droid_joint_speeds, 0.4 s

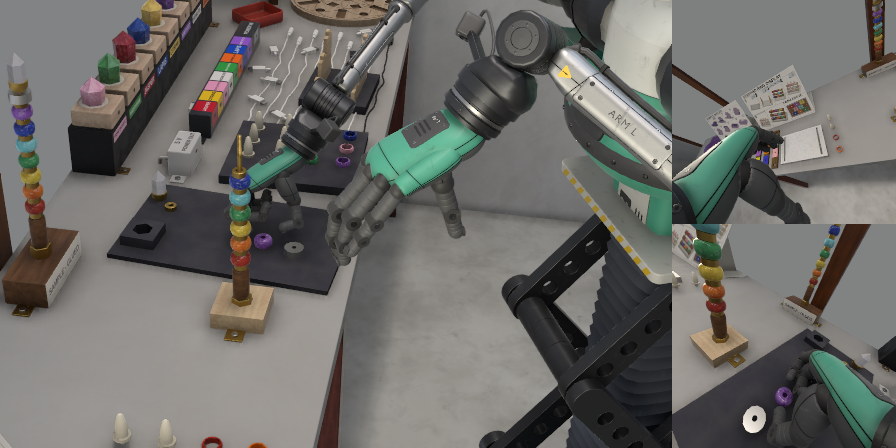R joints 61 75 -92 107 42 -22 70, 463 -274 829, 2 35 -94, 100 -5 1, 24, tips 17 20 106, 16 74 108, 7 44 74, -10 40 66, -22 39 60. L joints 88 74 -58 127 76 -89 49, 432 250 1174, 0 0 -100, -100 0 0, 96, tips 15 12 123, 21 -106 124, 4 -106 125, -13 -107 122, -28 -104 102. Torso joints 311. Base. Camera 712 1075 1751, -21 -81 -55, -97 23 4

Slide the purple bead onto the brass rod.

[0.00, 0.00, -0.01, -0.02, 0.01, 0.02, -0.01, 0.75, 0.000, 0.000, 0.000, 0.000, 0.000, 0.000, 0.000, 0.000, 0.000, 0.000, 0.000, 0.000, 0.000, 0.000, 0.000, 0.00, 0.00, 0.00, 0.00, 0.00, 0.00, 0.00, 0.00, 0.000, 0.000, 0.000, 0.000, 0.000, 0.000, 0.000, 0.000, 0.000, 0.000, 0.000, 0.000, 0.000, 0.000, 0.000, 0.000, 0.000, 0.000, 0.000]
